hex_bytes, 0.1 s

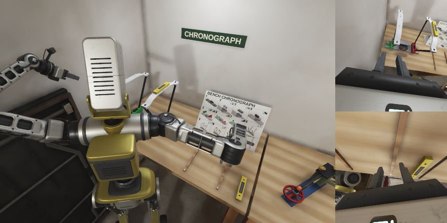R 324 821 580, -27 89 -37, 95 18 -26, 44. L -496 394 817, 42 64 64, 83 2 -56, 28. Base. Camera 886, -1 61 79, 100 1 0

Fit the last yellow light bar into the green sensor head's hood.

75D9298267EB7928F5998800800800800800800BDF800800800
